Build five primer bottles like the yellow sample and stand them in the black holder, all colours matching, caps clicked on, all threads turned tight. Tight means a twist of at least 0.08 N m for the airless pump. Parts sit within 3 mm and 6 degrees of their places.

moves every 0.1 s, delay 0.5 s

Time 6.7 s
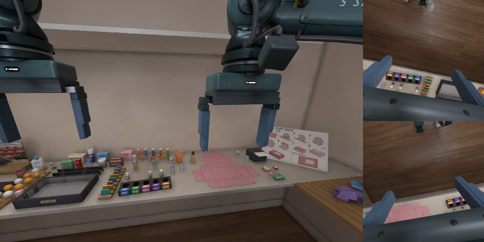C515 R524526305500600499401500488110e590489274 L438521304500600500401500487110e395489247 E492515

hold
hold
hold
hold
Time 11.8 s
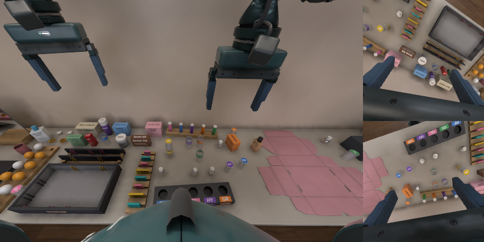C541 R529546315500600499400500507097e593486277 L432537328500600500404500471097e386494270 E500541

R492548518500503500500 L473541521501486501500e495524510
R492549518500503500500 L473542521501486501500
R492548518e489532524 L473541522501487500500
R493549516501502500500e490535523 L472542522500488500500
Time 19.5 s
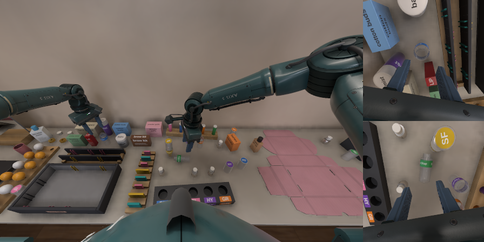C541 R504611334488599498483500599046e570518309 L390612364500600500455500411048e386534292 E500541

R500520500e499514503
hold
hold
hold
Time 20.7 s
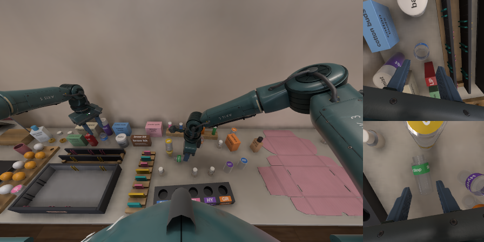C541 R504630334486599501510500600046e569532311 L390612364500600500455500411048e386534292 E500541

hold
R500500499500500500485
R500500500
hold
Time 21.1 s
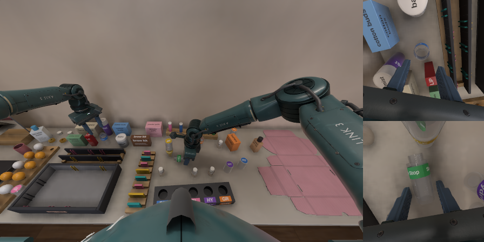C541 R504638334486599501509501600046e568539312 L390613364500600500455500411048e386534292 E500541

hold
R500497500
R500482499500500500496
R500466500
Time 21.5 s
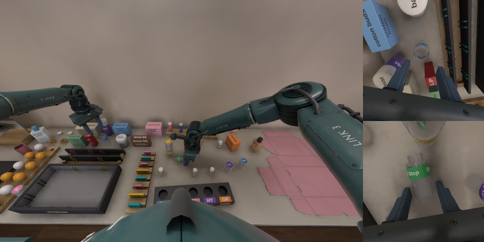C541 R504639334486599501509500600041e568539312 L390613364500600500455500411048e386535292 E500541

R500458500
R500458500500500500500
R500458500
R500457500
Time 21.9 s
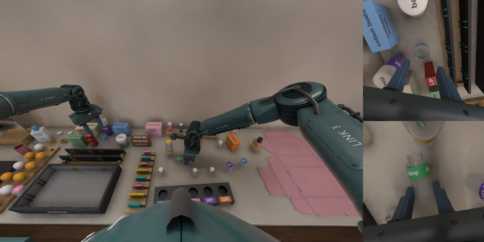C541 R504638334486599501509500600034e569537312 L390613364500600500455500411048e386535292 E500541

R500458499
R500461500e506477492
R500475500
R500491500
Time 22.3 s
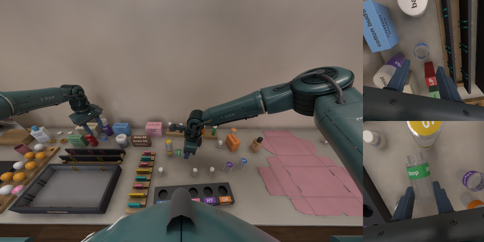C541 R504620334485599502510500600034e573527310 L390613364500600500455500411048e386535292 E500541

hold
hold
hold
hold
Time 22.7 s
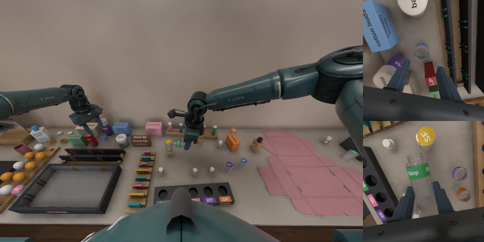C541 R504605334485599502510500600034e576519307 L390613364500600500455500411048e386534292 E500541

R498497500501498507500 L500484500
R497493500501497513500 L500467500
R497490500501496517500 L501452500
R496489500501496517500 L501447500
R495489500500496517500 L500444500
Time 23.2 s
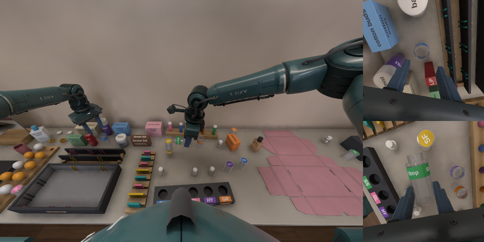C541 R504602334485599501510500600034e576517307 L390612364500600500455500411048e386534292 E500541

R495489499500496517500 L500444500
R496490499500496517500 L500444500e506476500
R497490499500496517500 L503444500500502500500
R497490499499496516500 L511448497500507500500
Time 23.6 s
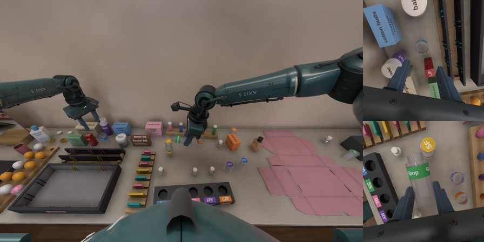C541 R503599334468595502505500600034e587522304 L390597364500600500455500411048e384527290 E500541

R496490499499496516500 L521454494499513499500
R496490499499497517500 L535468490499514500500
R497491498499497517500 L546481487500513500500
R498492498499496517500 L553490485500511500500
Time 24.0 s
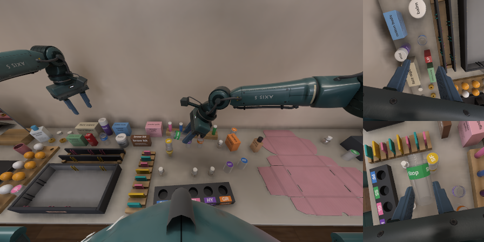C541 R501595334448586500500500600034e594527301 L390577364500600500455500411048e385520288 E500541

R497492498499496516500 L553495484500510499500e503490498
R497492498498496516500 L554499485500510499500
R497492498498496516500 L553500485500510500500
R498493498497496517500 L554500484500510500500
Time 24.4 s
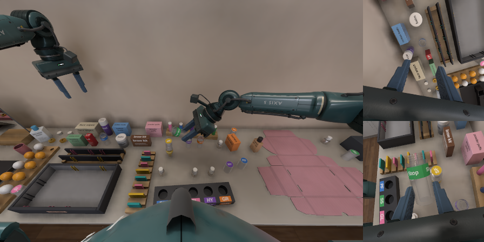C541 R499590333427569496494500600034e603540296 L401557360500600500440499420048e387511286 E500541

R498493498497496517500 L555500484500510499500
R499494497498497516500 L554500484500510499500e517491510
R498494497497497516500 L555500484500511500500e521489511
R499494497497496516500 L554499484500511500500e523490512
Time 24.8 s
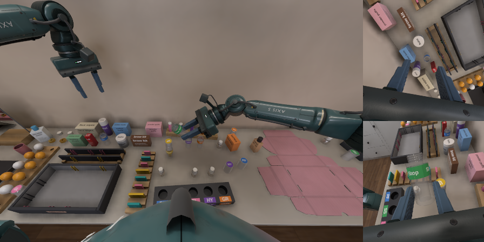C541 R498587332414550490489500599034e605551293 L423555353500600500428500430048e389508287 E500541

R499494498497496517500 L554500484499511499500e525492513
R499495497497496517500 L553500485499510499500e528492514
R499496496496496516500 L554500484500510500500e531493514
R499496494496496516500 L554500484500511500500e533493513
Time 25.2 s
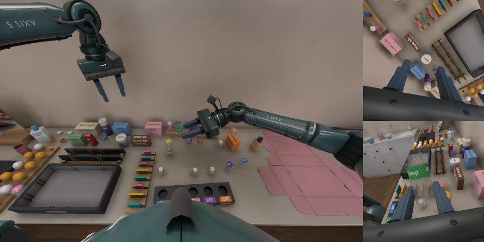C541 R498585331406530485484500599034e605560290 L443555346500600500420500440048e394506290 E500541

R499496494496497515500 L554500484500511499500
R499497496497498510500 L554499484500511499500
L550501485500509500500
L536510489500507500500
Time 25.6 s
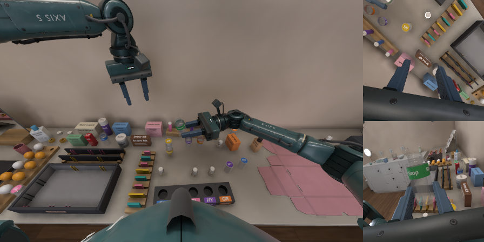C541 R497582330402506479479500598034e602570288 L465555339500600499412500453048e405501295 E500541

L519517495
L506514499500501499500
hold
hold
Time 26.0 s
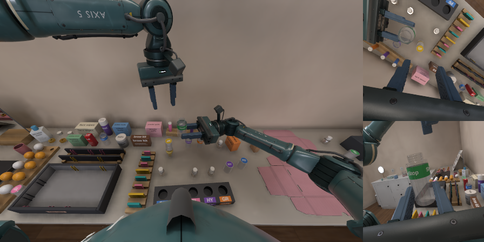C541 R497581328404485475475500597034e598578286 L491555331500600500405500470048e424499301 E500541

R500500499
L500503500
L502517499e502503502
L503532498e503508505
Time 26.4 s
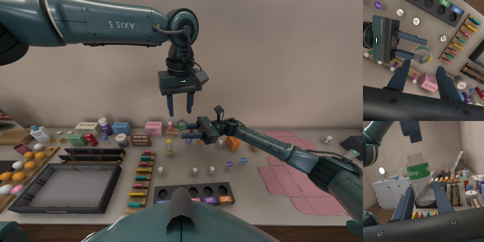C541 R497581328404485475474500597034e598578286 L498560329500600499403500474048e428501303 E500541

L503535498
L501528499
L500516500
hold
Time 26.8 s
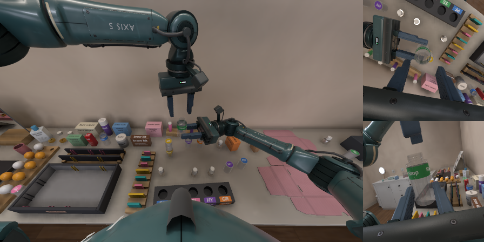C541 R497581328404485475474500597034e598578286 L498561329500600500403500474048e428501304 E500541

hold
L500499500501501500483
hold
L500500500500500500500
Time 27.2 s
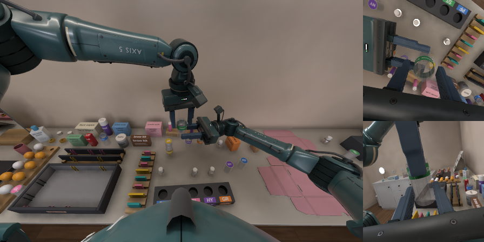C541 R497581328404485475475500597034e598578286 L499574328500600499403500474048e428506306 E500541

hold
hold
hold
R500500500501500500514
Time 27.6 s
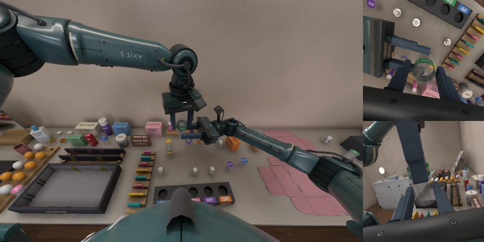C541 R497581328404485475475500597034e598578286 L499574328500600500403500474037e428505306 E500541

hold
R500500500500500500500
hold
R508500503
R524500507e510492497
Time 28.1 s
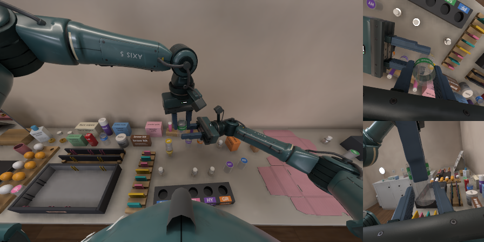C541 R497581328404485475474500597034e598578286 L499574328500600500403500474034e428506306 E500541

R537500510
R541500511
R531500508
R515499505
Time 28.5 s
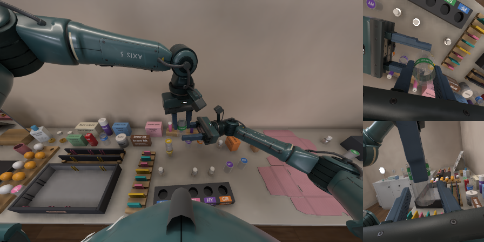C541 R497581328404485474474500597048e599578286 L499574328500600500403500474034e428506306 E500541

hold
hold
hold
R508504495501501492500
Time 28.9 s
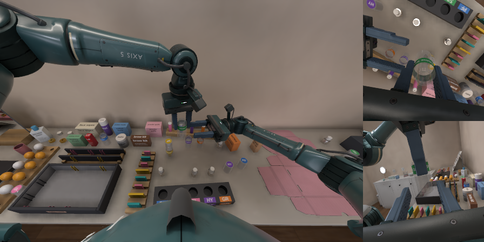C541 R510581331404485475474500597048e603575284 L499575328500600500403500474034e428506306 E500541

R516508491502502484500
R521509489503502481500
R522509489503502480500
R521509489503502480500
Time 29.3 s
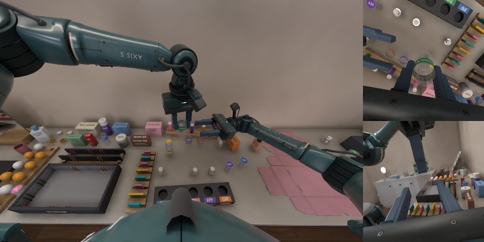C541 R514581333404485475474500597048e604574284 L499575328500600500403500474034e428506306 E500541

R521509489503502480500
R522508489503502481500
R523508490503503481500
R522508490503502481500
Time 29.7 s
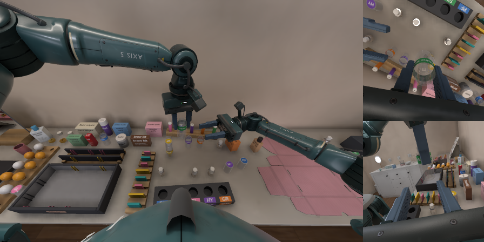C541 R519583330403503476476502597048e611568280 L499574328500600500403500474034e428506306 E500541

R523508490503502480500
R523508490502502480500
R523508489502502481500
R524508489503502481500
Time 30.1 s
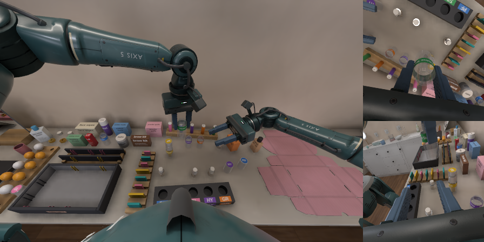C541 R528587325407532480481505598048e619558273 L499575328500600500403500474034e428506306 E500541

R524508490503502480500
R525507490503502480500
R524506490502502481500
R525507489502502481500
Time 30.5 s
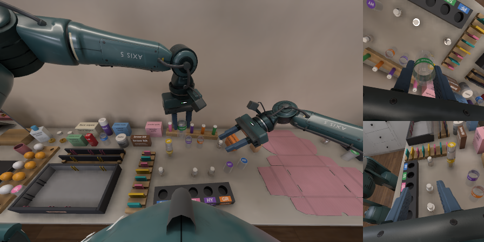C541 R539590320421560485486506599048e625549266 L499575328500600500403500474034e428506306 E500541

R525507489503502480500
R525506489503502480500e503492493
R525505489502503481500e503492493
R525505490502503481500
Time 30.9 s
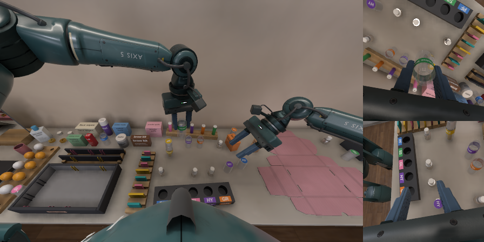C541 R549594315441580490491505599048e628545261 L499575328500600500403500474034e428506306 E500541

R525505490503502481500
R526505489503502480500
R524504490502502481500
R515502494501501488500
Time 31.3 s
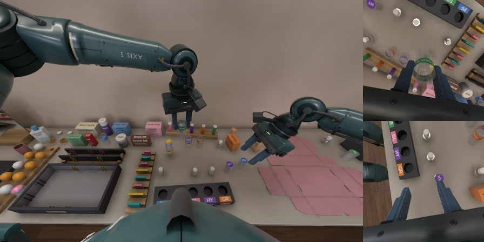C541 R560596311466594495495504600048e629542257 L499574328500600500403500474034e428506306 E500541

hold
hold
hold
R486500509500498500500 L499506487500496500500
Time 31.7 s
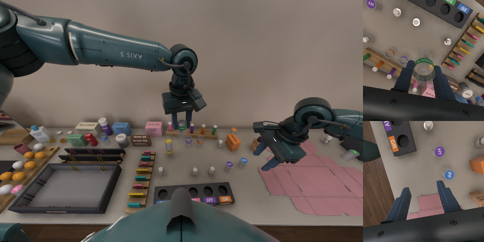C541 R570598306493600500500500600048e629541256 L499574328500600500403500474034e428506306 E500541

R472500520500497500500 L497513472500491500500
R461500529500495500500 L495519460500488500500
R456500533500495500500 L495522454500486500500e496492495
R454500534500494500500e466501553 L496524453500485500500e501492496
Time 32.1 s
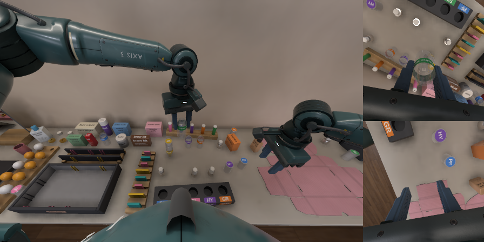C541 R573598305500600500500500600048e629541256 L499574328500600500403500474034e428506306 E500541

R453500535500494500500 L496528454500485500500e505494498
R453500535500494500500 L496535460499484499500e511500502
R452500535500494501500 L496542468499483499500e517505505
R454500535501495501500 L498548481500483500500e522514510
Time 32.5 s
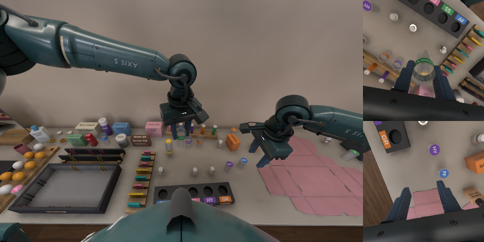C541 R561598314500600500495500600048e621544275 L498580316500600500408500462034e426503304 E500541

R453500535501495500500 L499552491500483500500
R454503535501495500500 L500546498500488500500
R454507535501494500500 L500535501500493500500
R457517533501493501500 L500520501
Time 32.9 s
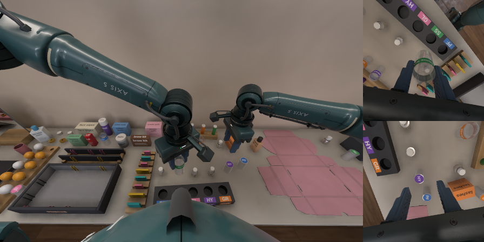C541 R541599329501600499486501599048e604544295 L495594298500600500419500442034e431503305 E500541

R464527528501493501500 L500507500
R477535518500494500500
R491534508500495500500
R499523502
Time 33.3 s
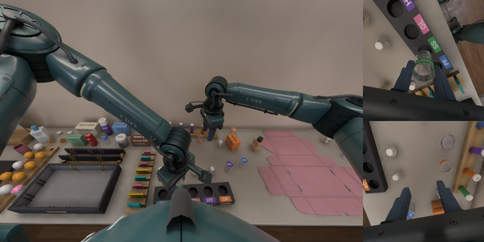C541 R522599344501600500479501598048e583544307 L495613294500600499432499427034e439512309 E500541

hold
hold
hold
R500517506 L499503499
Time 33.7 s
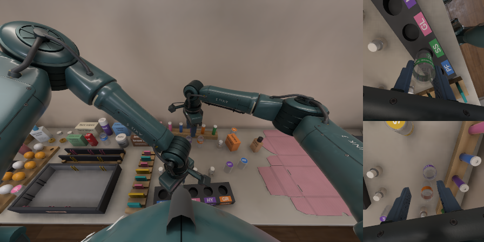C541 R509611354501600499470501595048e569550311 L495617294500600500433500426034e439513310 E500541

R500534511 L498506498
R500539508 L498507498
R499530503 L499508499
R500517500501500500500 L500512499
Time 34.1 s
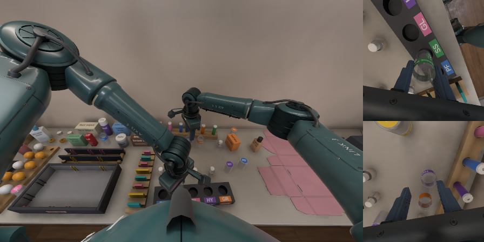C541 R509614354500600499469501595048e569551311 L495617294500600500433500426034e439513310 E500541

R500506500 L500516500
L500517501e507509503
L500517501
L500511500
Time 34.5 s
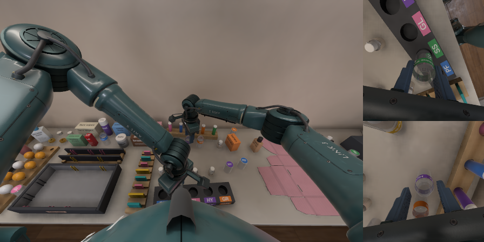C541 R509625357500600499469501595048e566556310 L494618293500600500433500426034e440514310 E500541

hold
hold
R500500500500500500483 L500500500501499500510
L500500500501500500508
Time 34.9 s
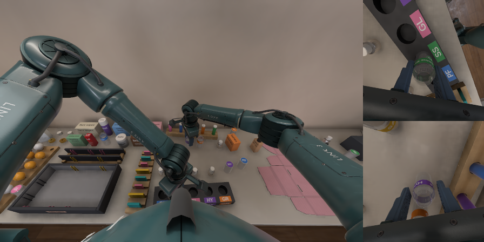C541 R509630357500600500469500595048e565559310 L494626293500600499433500426034e443520312 E500541

L500500500500500500500
hold
R500497500 L500497500
R500483500 L500483500
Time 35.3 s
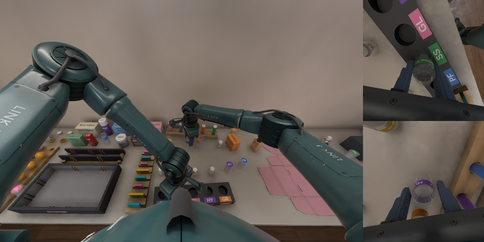C541 R509630357500600500469500595048e565559310 L494627293500600500433500426034e443520312 E500541

R500467500500500500496 L500466501
R500453500 L496454502
R500446499500499500500 L489450506
R500447498500495500500 L476459515
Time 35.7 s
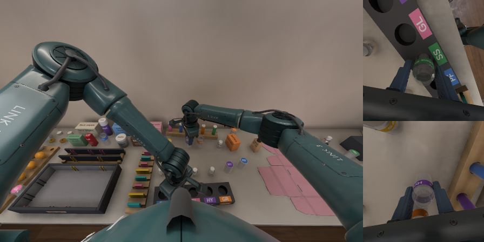C541 R509630357500600500469500595034e565558310 L494627293500600500434500425042e443520312 E500541

R501451495500489500500 L462471524500500500506e449483482
R504462484499484500500 L453485529e447493482
R507470472499482500500 L450493531e447503482
R512480459500482499500 L450498531e445515482
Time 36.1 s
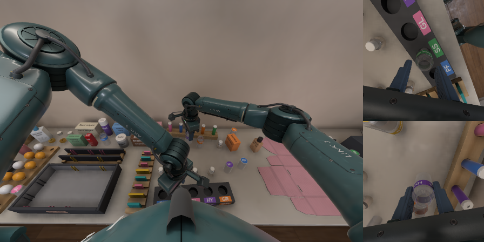C541 R509615357500600500469500595034e568550311 L493613294500600500433500425042e434509308 E500541

R515488450500482499500 L450500531499500501500e445525481
R515494446499483500500 L450501531e451529480
R515498445499485500500 L450501531e458529479
R516501443499485500500 L450501531e467522479
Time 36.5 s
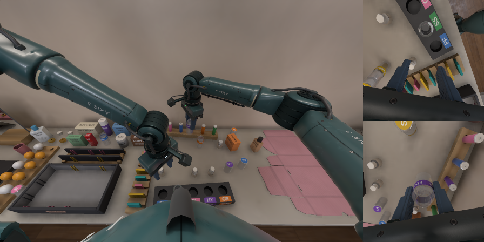C541 R510596352500600500452500588034e574542310 L477602305501600500433501425048e412505301 E500541

R516503443499485500500 L450501531e475513480
R515507444499484499500 L451500530e481510483
R515512446499483499500 L450500531e483514485
R513519454499482500500 L450500531e487515489
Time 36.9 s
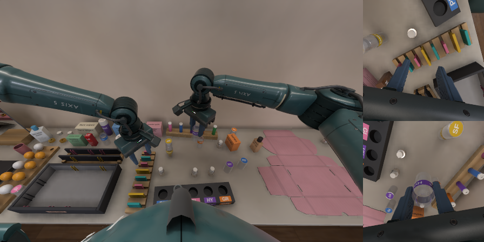C541 R515591335500600501434499575034e585540307 L460601317501600499433500425048e395513295 E500541

R509526465499481500500 L451500531
R505536479499480500500 L451500532
R502543490499482500500 L451501531
R501543497499487500500 L451502531
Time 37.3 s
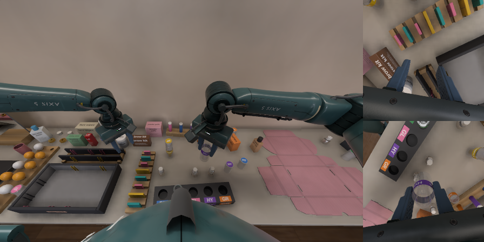C541 R521591311500600501419499559034e595541301 L439601330501600500433500425048e383521286 E500541

R500536500500492500500 L452505530
R500521500 L454513529500501501500
R500507500 L458521527
L472528518
